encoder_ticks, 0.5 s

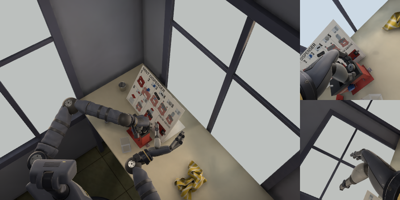R joints 139 51 -105 126 -152 85 7, 544 -203 553, 89 39 23, 40 -92 0, 96, tips 15 -12 123, 21 106 124, 4 106 125, -13 107 122, -28 104 102. L joints 100 24 -93 93 70 -68 55, 600 13 173, -1 0 -100, -94 33 1, 31, tips 15 -24 124, 23 -70 125, 6 -70 126, -10 -40 64, -22 -39 58. Torso joints 666. Base. Camera 68 -523 1686, 40 36 -84, 67 -74 0
3632,2632,849,3485,317,3018,2124,96,15,-12,123,21,106,124,4,106,125,-13,107,122,-28,104,102,3187,2323,994,3101,2847,1276,2668,31,15,-24,124,23,-70,125,6,-70,126,-10,-40,64,-22,-39,58,666,0,0,2048

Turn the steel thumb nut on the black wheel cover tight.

3633,2631,850,3482,319,3016,2123,96,15,-12,123,21,106,124,4,106,125,-13,107,122,-28,104,102,3226,2130,942,2953,2837,918,3265,30,15,-24,124,23,-70,125,7,-70,126,-10,-40,67,-21,-39,59,664,0,0,2048
